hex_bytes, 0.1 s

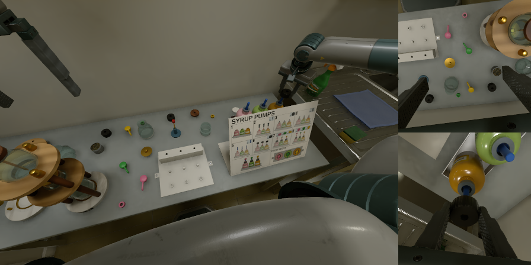R 450 479 583, 25 94 23, -67 0 74, 47. L -354 209 247, 0 100 0, -97 0 -26, 128. Base. Head -15 55. Camera 1489, 0 82 57, 100 0 0

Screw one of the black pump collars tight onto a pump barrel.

8217FB83F80C7FF800AF4800800800800800800000800800800800800
